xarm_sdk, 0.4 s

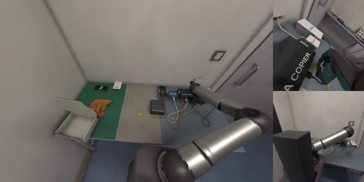R 570 -339 37, 4 2 -100, 1 -100 -2, 0, tips 14 38 107, 19 51 109, 7 44 68, -10 41 61, -22 40 55. Base. Camera 22 159 729, 68 7 -73, 10 -100 0
arm.set_servo_cartesian([570.3, -338.6, 36.8, -178.6, -2.1, 0.8])
arm.set_gripper_position(0)
arm.move_thumb(14.1, 38.2, 107.2)
arm.move_index(19.0, 51.3, 109.1)
arm.move_middle(6.7, 43.5, 68.2)
arm.move_ring(-9.8, 41.2, 60.6)
arm.move_little(-21.6, 39.8, 55.0)
base.move(0.0, 0.0, 0.0)

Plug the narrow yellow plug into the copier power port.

arm.set_servo_cartesian([558.3, -343.3, 36.9, -178.6, -2.0, 0.7])
arm.move_thumb(18.1, 50.3, 101.2)
arm.move_index(21.1, 40.4, 101.1)
arm.move_middle(6.7, 44.5, 66.2)
arm.move_ring(-9.8, 42.2, 58.6)
arm.move_little(-21.5, 40.6, 54.2)
base.move(0.3, 0.1, 0.0)
